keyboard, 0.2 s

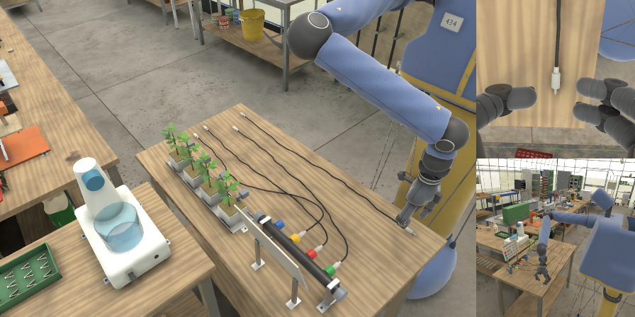R 486 933 688, 0 100 0, 81 0 58, 39, tips 0 -31 159, 15 30 160, -15 30 160. Base. Camera 1849, -5 67 74, 100 8 0

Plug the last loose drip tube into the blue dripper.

> f17 w2 q1 x13 thumb 0 4 0 index 0 -3 0 middle 0 -3 0
